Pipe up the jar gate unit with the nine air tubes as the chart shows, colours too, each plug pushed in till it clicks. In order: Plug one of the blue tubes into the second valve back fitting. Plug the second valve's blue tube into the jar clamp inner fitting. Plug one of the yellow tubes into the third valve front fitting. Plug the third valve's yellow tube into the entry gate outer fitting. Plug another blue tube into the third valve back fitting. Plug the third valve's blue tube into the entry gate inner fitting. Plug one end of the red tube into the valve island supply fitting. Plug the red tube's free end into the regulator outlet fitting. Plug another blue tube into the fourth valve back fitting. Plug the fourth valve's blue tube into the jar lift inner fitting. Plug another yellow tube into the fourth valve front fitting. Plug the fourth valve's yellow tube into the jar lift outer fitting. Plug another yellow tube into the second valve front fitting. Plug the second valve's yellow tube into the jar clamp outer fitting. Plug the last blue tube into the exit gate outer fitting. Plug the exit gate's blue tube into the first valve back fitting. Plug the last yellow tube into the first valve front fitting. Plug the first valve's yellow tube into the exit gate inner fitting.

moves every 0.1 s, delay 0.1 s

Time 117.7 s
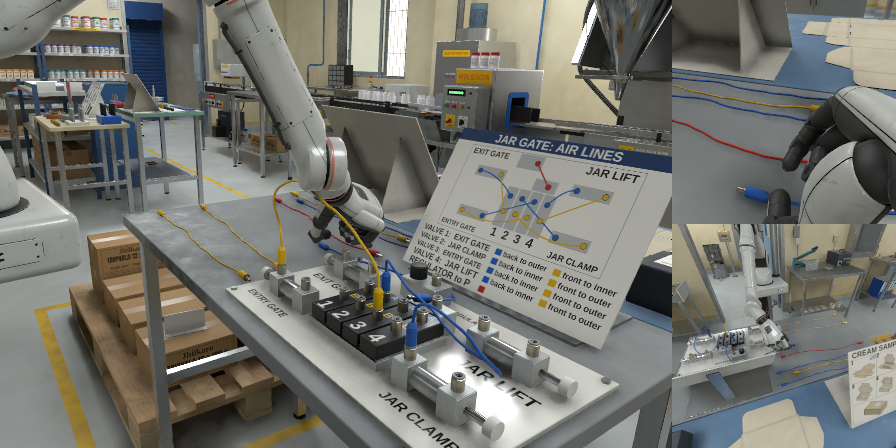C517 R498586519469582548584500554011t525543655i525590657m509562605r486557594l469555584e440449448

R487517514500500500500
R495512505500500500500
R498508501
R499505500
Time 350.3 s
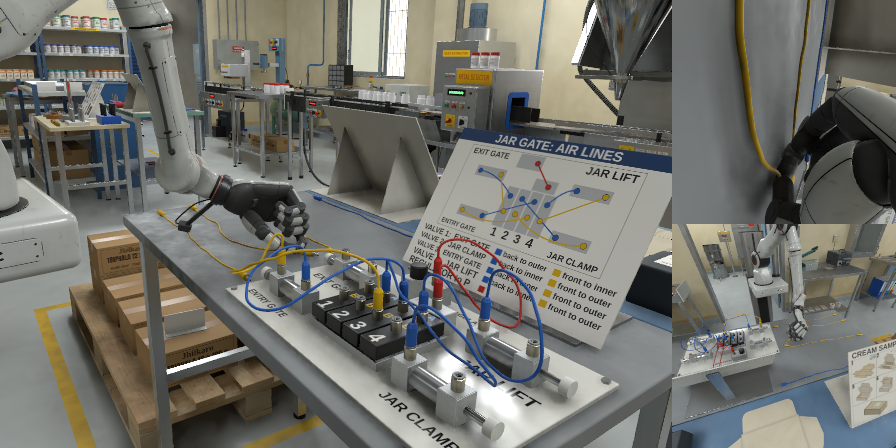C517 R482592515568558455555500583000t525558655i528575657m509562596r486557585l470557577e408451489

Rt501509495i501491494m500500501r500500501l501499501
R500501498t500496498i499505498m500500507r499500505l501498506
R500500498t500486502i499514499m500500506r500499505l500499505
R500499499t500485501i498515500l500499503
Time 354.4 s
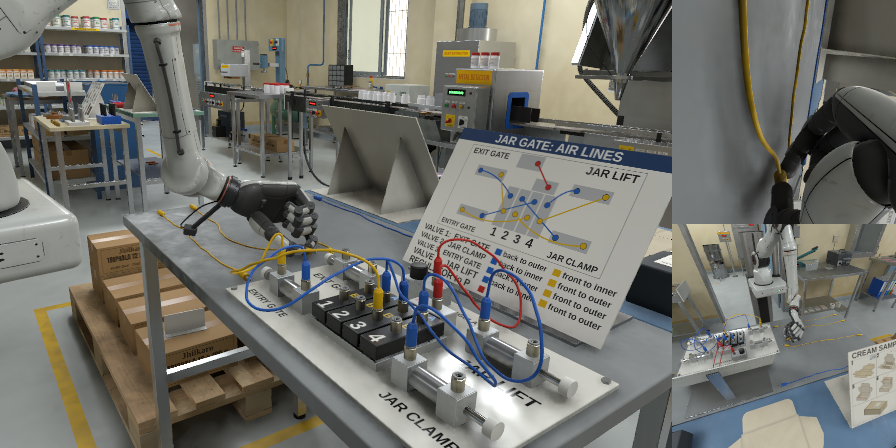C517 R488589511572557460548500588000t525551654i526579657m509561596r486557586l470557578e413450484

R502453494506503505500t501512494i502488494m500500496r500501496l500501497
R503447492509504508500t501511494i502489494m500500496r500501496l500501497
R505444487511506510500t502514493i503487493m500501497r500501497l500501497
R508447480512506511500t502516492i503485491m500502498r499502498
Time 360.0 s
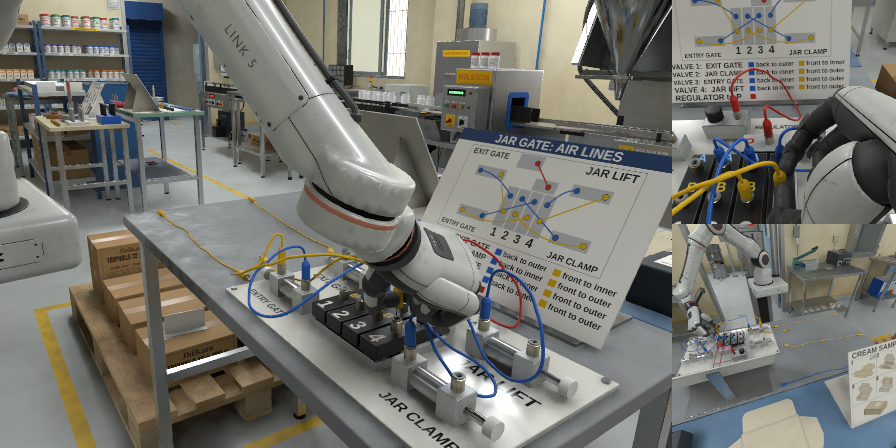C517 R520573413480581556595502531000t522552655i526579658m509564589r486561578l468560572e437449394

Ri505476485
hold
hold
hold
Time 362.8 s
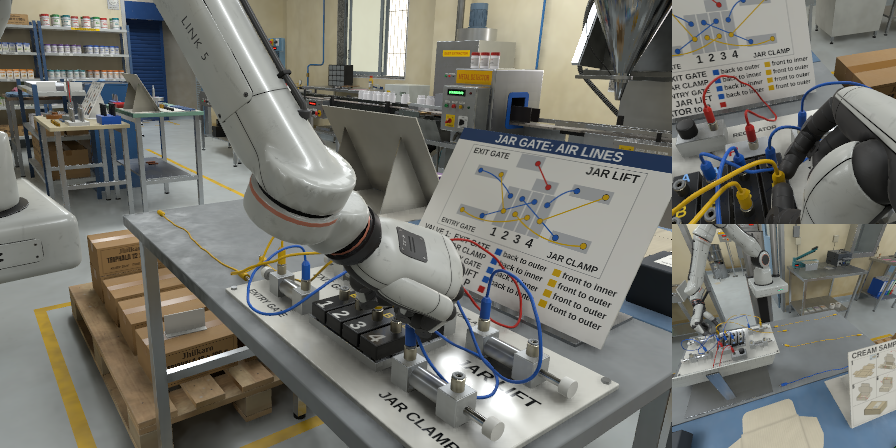C517 R520573413495581559600502506000t523551656i527578658m509565588r486562579l469560572e432442396

hold
hold
R498503503
R498504504
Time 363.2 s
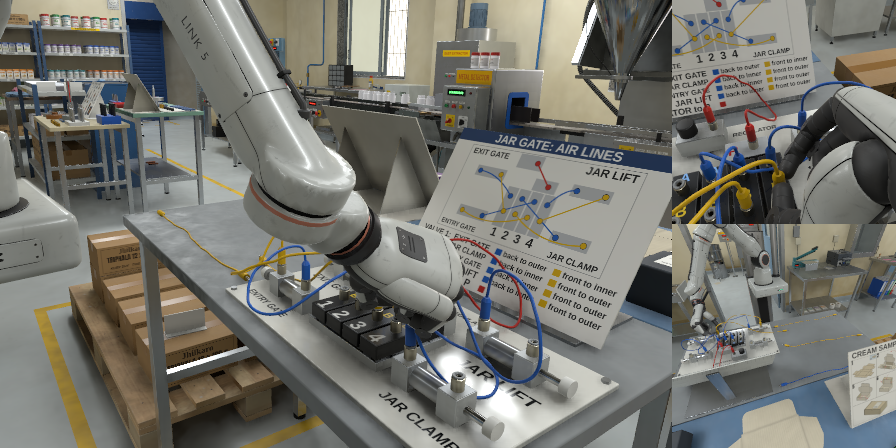C517 R520573413495581559600502506000t523552656i526578658m509565588r486562579l469560572e432442396

R498504504
R498504503
R498504503
hold
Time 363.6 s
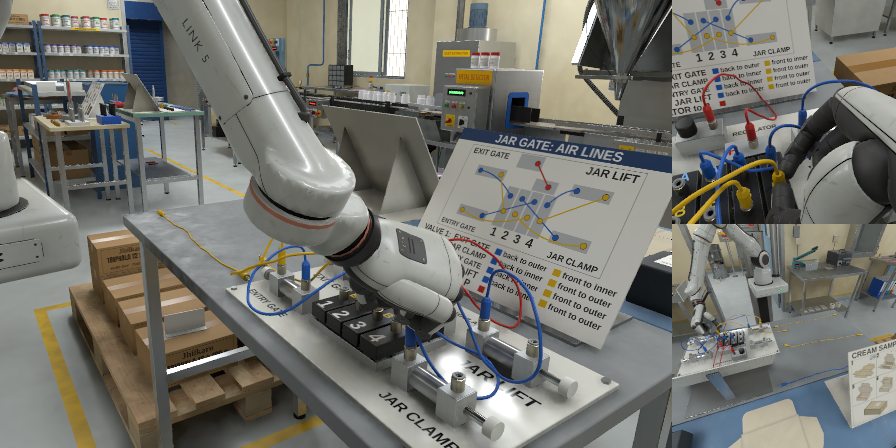C517 R520574413495581559600502506000t523552656i526578658m509565588r486562578l469560572e433443396

hold
R497491503
R497480503502501500500
R498482502501507500500
R498492501501513500500t504522488i504479487r500500499l500500499
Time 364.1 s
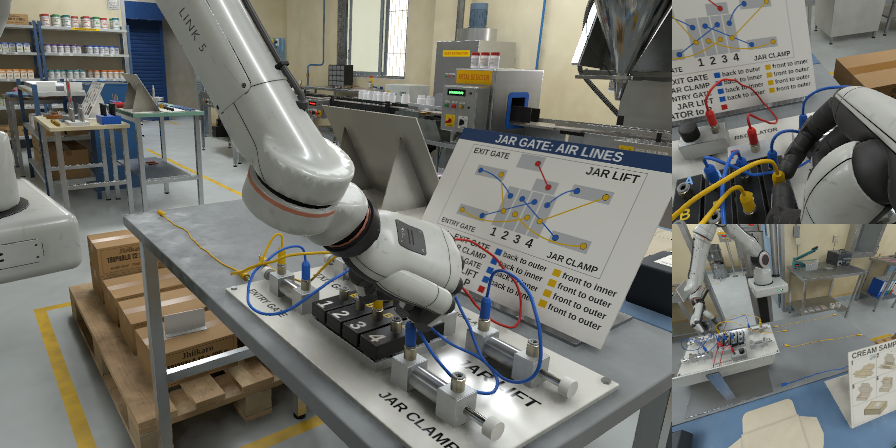C517 R520570414496581559600502505000t523552656i526578658m509565588r486562579l469560573e431440397

R497497500501515500500t504521488
R497498499500516500500t504523487i504478486
R497498500500516500500t505526485i505476484r499500500
R497498501500516500500
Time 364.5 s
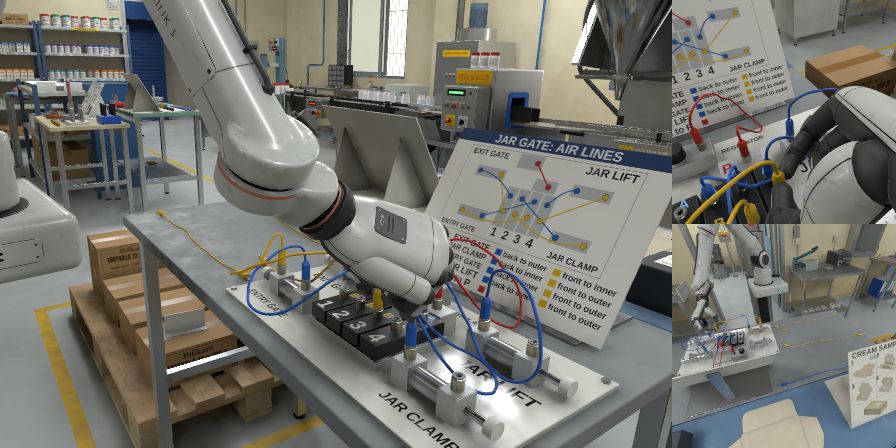C517 R520568413509580559599502483000t523551656i527578658m509565588r486562578l469560572e426435401

R497498501500516500500
R497499501500516500500
R497499501500516500500
R497498501500516500500
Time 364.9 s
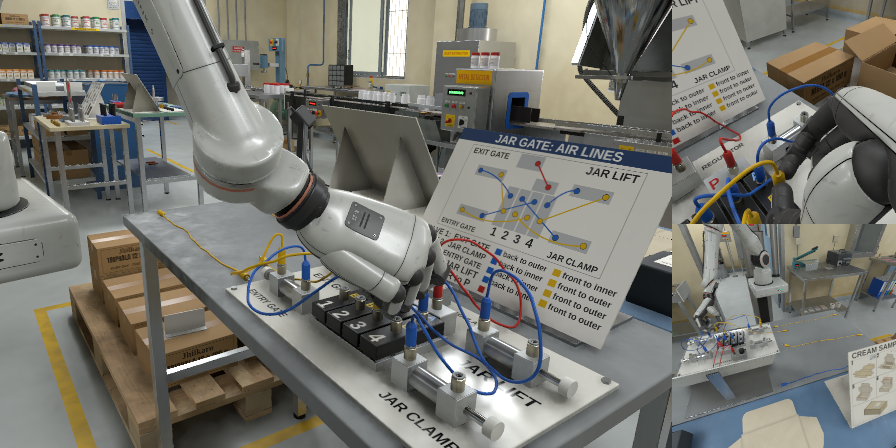C517 R520567413523580556591502460000t523551656i526578658m509565588r485561578l469560572e422430406

R497498501499515500500
R498498501499515500500
R499499501500509500500
hold
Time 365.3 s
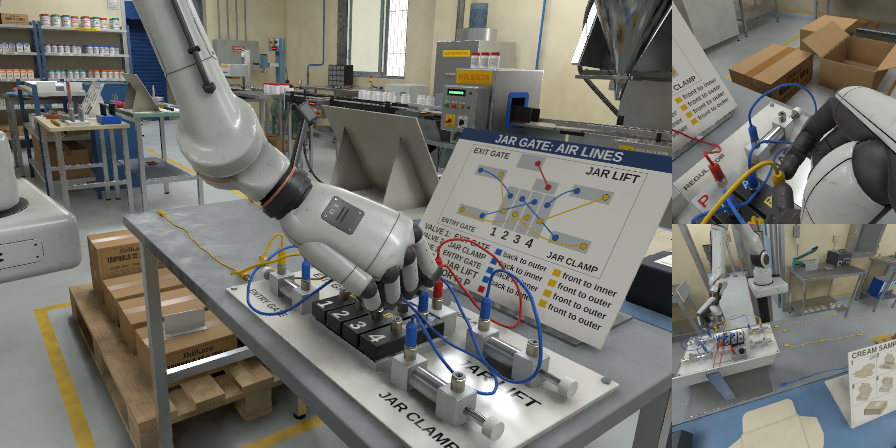C517 R519567413535580548579502439000t523551656i526578658m509565588r485561578l469560572e420427412

hold
Rt504522488i505479487
R499499501t503518491i504483490m500500498r500501499l500501499
R500502501500501500500t502513493i502487493
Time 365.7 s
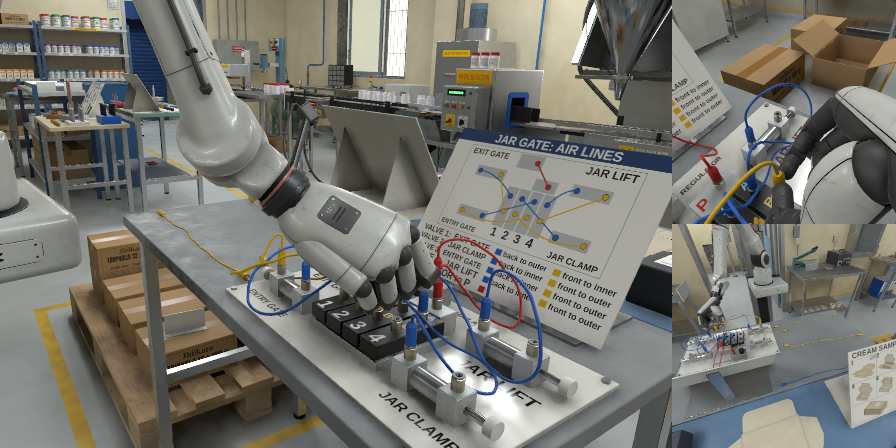C517 R520567413536580548578502437000t523551656i526578658m509565588r485561578l469560572e420427412

R500506501500502500500m500500499
R500510501m500500501r500500501l501499501
R499512501
R499511500
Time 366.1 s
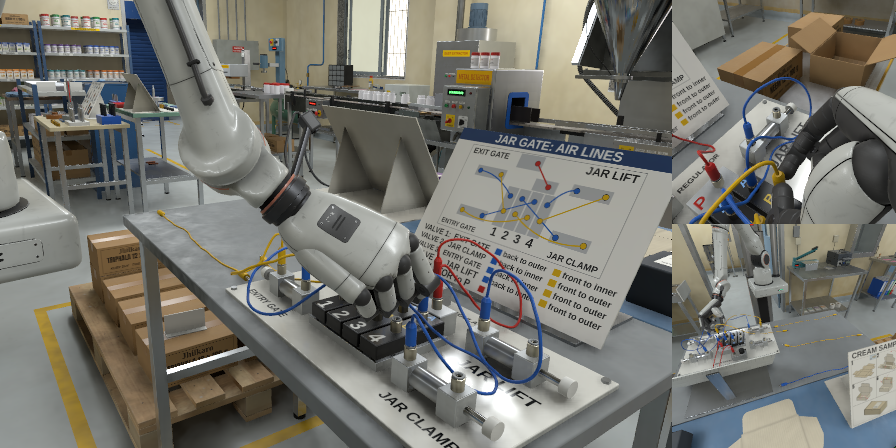C517 R520570413537580547577502436000t523551656i526578658m509565587r485562578l468560571e422429412

R499509500
R499505500
hold
hold
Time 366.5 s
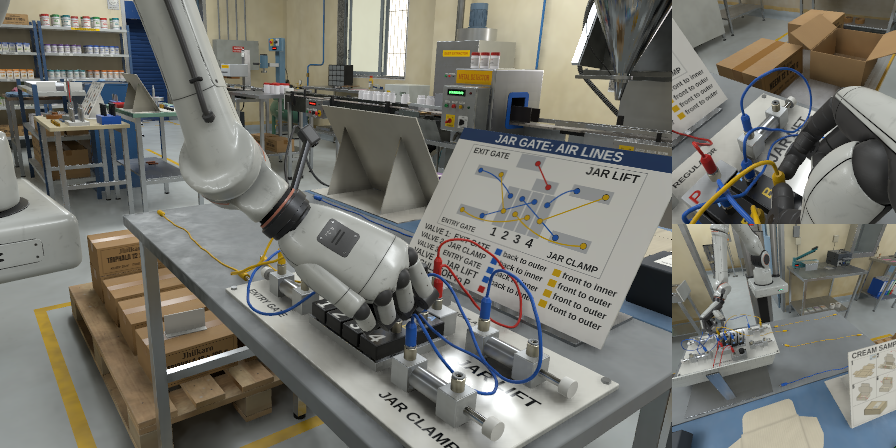C517 R520574413537580547577502436000t523551656i526578658m509565588r485562579l469560572e425431411

hold
R500500500
hold
R500501500
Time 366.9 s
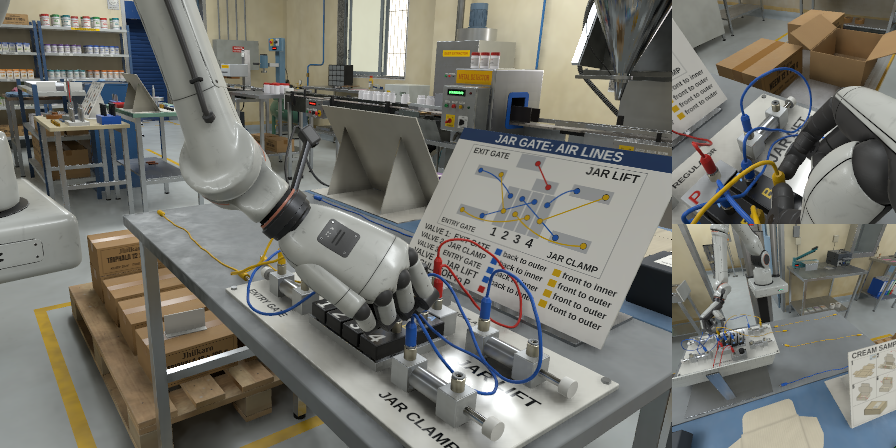C517 R520574413537580547577502436000t523551656i526578658m509565588r485562579l469560572e425431411

R499501500
R499501500
R499501501
R499501501
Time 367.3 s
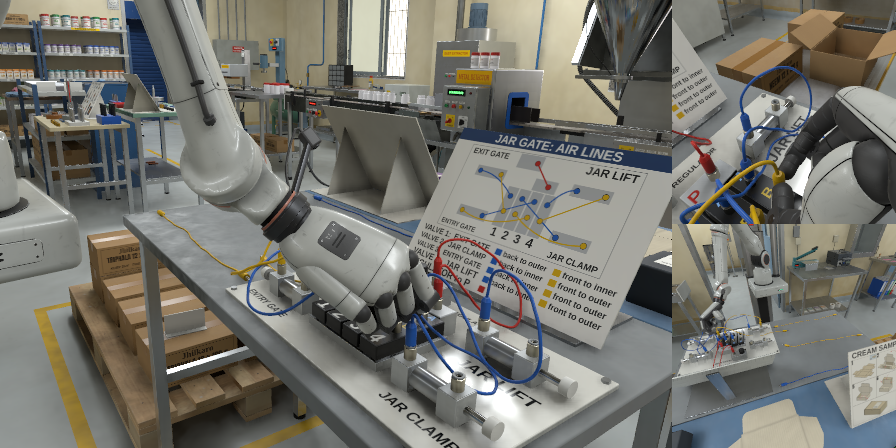C517 R520575413537580547577502436000t523551656i526578658m509565588r485562579l469560572e426432411

hold
Rt502516492i503485491m500499501r500499500
Rt503518491i504483490
Rt503521489i504480488
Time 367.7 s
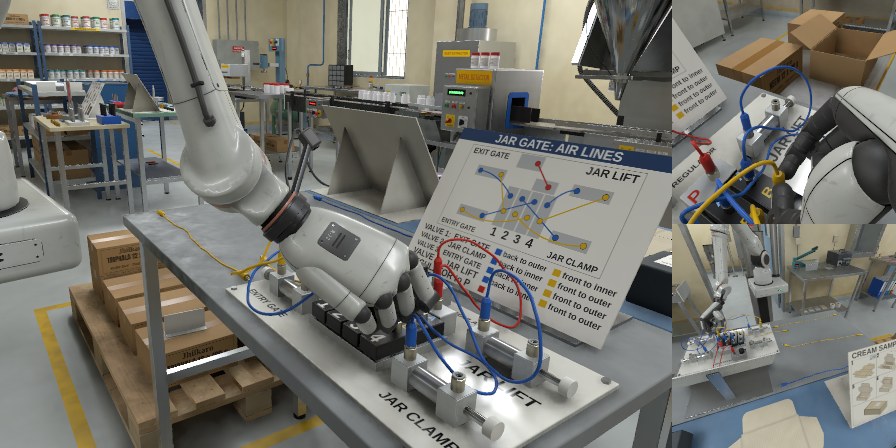C517 R520575413537580547577502436000t523551656i526578658m509564588r485561579l469560572e426432411

R499501500t504524487i505478486
R498502500t504526486i505476484
R499503501
R499503501
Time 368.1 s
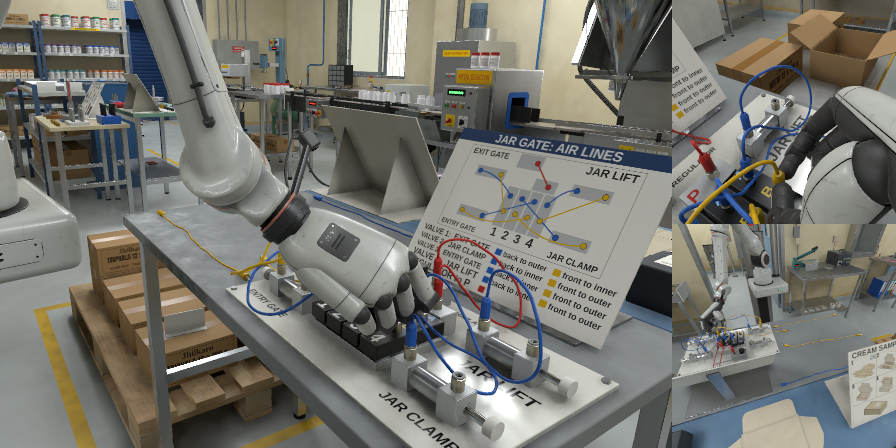C517 R520575413537580547577502436000t524552656i526578658m509564589r486561579l469560572e426432411

hold
hold
hold
R499502501
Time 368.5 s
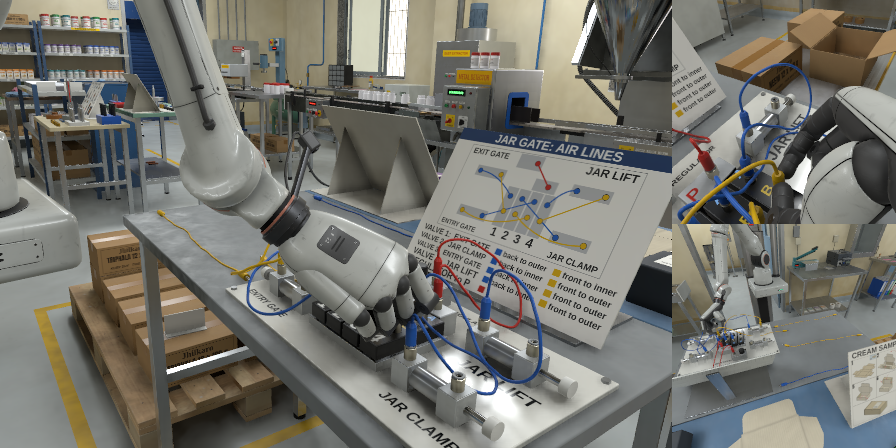C517 R520576413537580547577502436000t524552656i527578658m509564589r486561579l469560572e427432411

R499505501
R499507501
R498510501
R498513501
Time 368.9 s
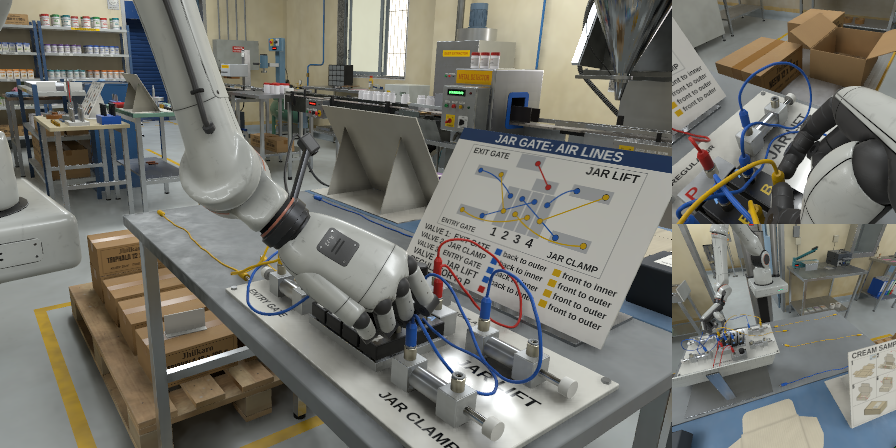C517 R520577413537580547577502436000t524552656i527578658m509564589r486561579l469560572e427433411

R498514501
R498511501
hold
hold
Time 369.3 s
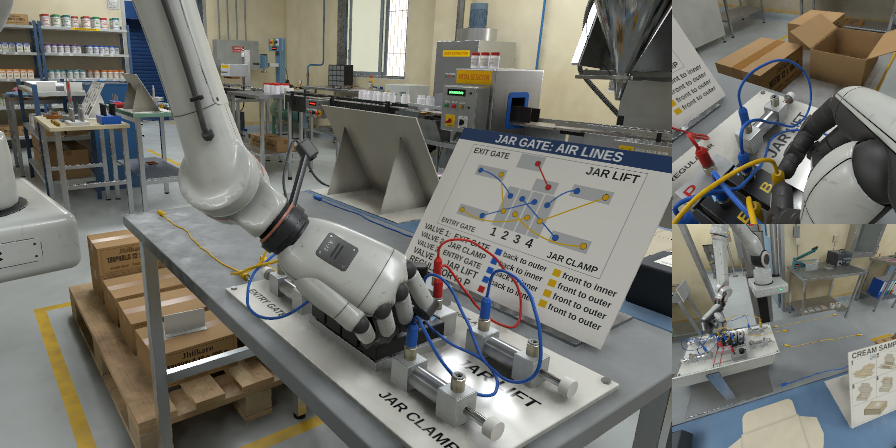C517 R520578413538580547577501436000t524551655i527578657m509563588r486561579l469560572e429434410

hold
R498505501
R498500500501500500500
R499497500
R499495500
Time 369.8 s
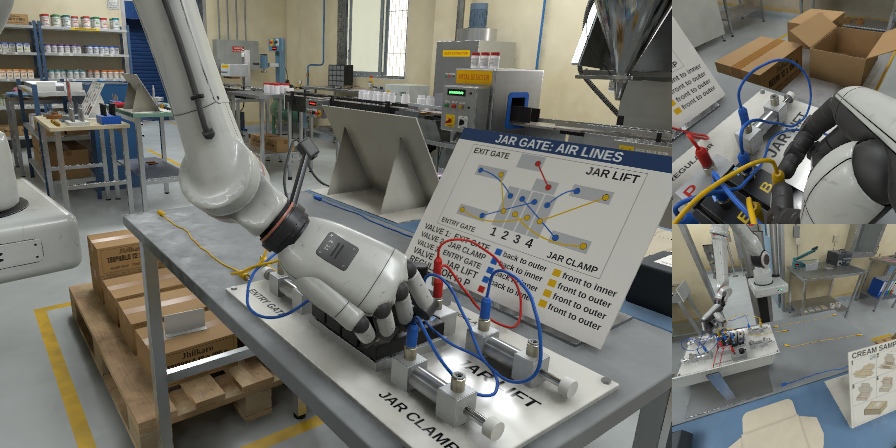C517 R520578413538580547577501436000t524552656i527578658m509563588r486561579l469560572e428434411

hold
hold
hold
hold
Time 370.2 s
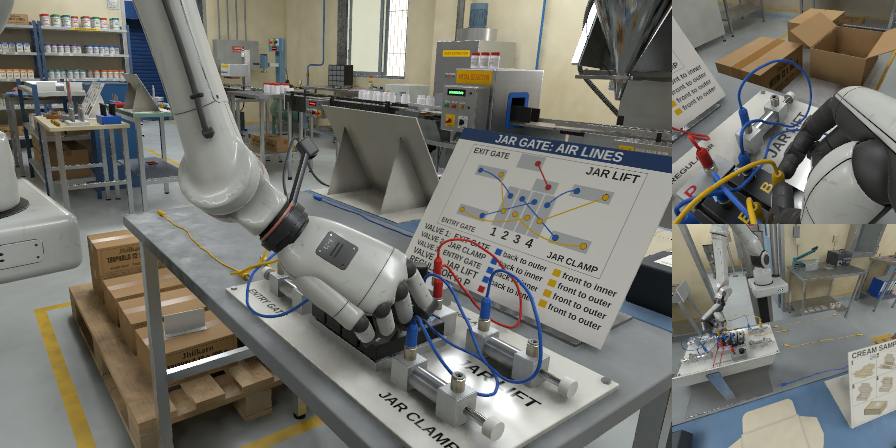C517 R520577413538580547577502436000t523552656i526579658m509564589r486561579l469560572e428434411

hold
R499502500500500501500
R499508501499500501500
R498510501
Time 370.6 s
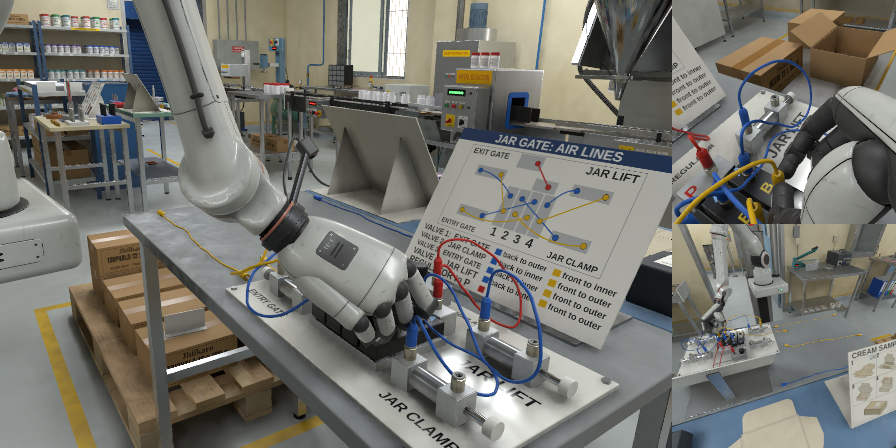C517 R520577413537580547577502436000t523552656i526579658m509564588r486561579l469560572e428434411

R498512501
hold
hold
hold
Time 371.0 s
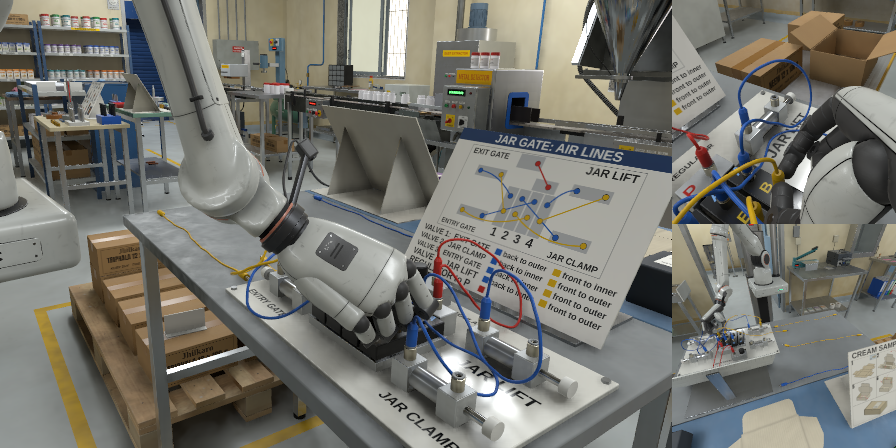C517 R520578413538580546577501436000t524551655i527578658m509563588r486561579l469560572e429434411

hold
hold
hold
R498508501501500501500t503525486i504476485m500501501r500500501
R498505501501500500500t502516492i502486491m500499506r500498503l501499502
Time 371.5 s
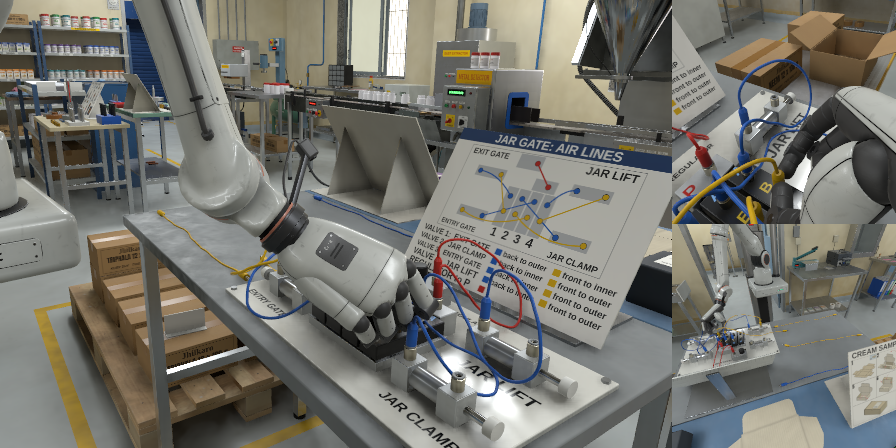C517 R520578413538580546577501436000t524551655i527578658m509563588r486561579l469560572e429434411

R498503500t501501498i500502497m499498513r500497509l501497508
R498502500t500492500i498511499m499499514l502496509
R498498498t500490501i498512500m500501512r500499506l501498509
R499493496t500491500i499510500m500503509r500500503
